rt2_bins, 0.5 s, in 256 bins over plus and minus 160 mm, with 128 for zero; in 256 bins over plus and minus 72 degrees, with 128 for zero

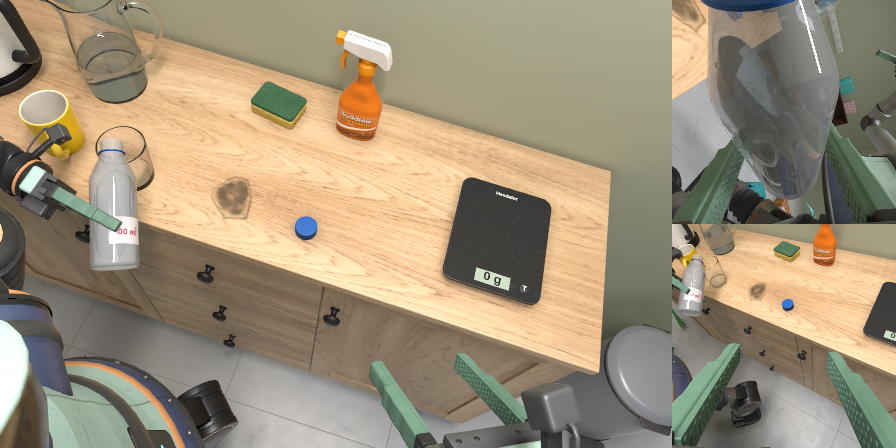R 398 -54 324, 9 76 -64, 93 -30 -22, 80. L 166 355 95, 60 -78 -19, -8 -29 95, 64. Camera 239 -94 804, 28 39 -88, 89 -46 8

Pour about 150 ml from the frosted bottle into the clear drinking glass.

0 128 128 128 128 128 128 0 128 128 128 128 128 128 64
